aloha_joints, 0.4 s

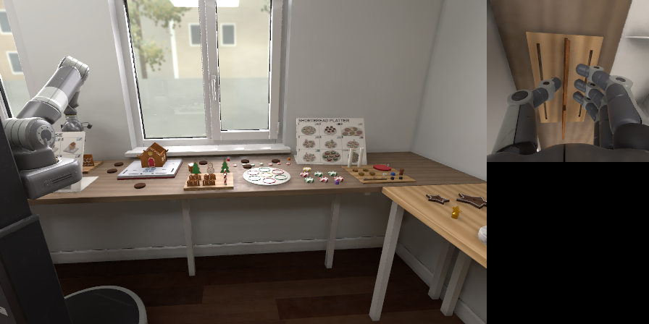R joints -16 52 43 79 -56 78 -161, 525 424 120, -6 -3 -100, -92 -38 7, 24, tips 0 -25 176, 30 23 178, 0 22 178, -30 22 178. Torso joints 765. Base. Camera -480 -961 505, 90 31 -32, 32 -95 -1
[-0.274, 0.907, 0.749, 1.387, -0.980, 1.360, -2.817, 0.15, 0.000, -0.025, 0.176, 0.030, 0.023, 0.178, 0.000, 0.022, 0.178, -0.030, 0.022, 0.178, 0.765, 0.000, 0.000, 0.000]

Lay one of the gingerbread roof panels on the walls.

[-0.282, 0.946, 0.733, 1.398, -0.987, 1.305, -2.782, 0.14, 0.000, -0.024, 0.176, 0.030, 0.021, 0.178, 0.000, 0.022, 0.179, -0.030, 0.021, 0.178, 0.765, 0.000, 0.000, 0.000]
